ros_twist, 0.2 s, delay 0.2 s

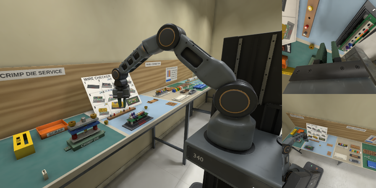R 183 -522 105, -1 -1 -100, -72 69 0, 17. Base. Camera 572 111 366, -63 -74 -26, -76 65 -3

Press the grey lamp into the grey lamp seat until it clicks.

twist: {linear: {x: 0.068, y: -0.107, z: -0.009}, angular: {x: 0.05, y: -0.03, z: 0.62}}
gripper: {position: 0.017}
cmd_vel: {linear: {x: 0.000, y: 0.000}, angular: {z: 0.00}}
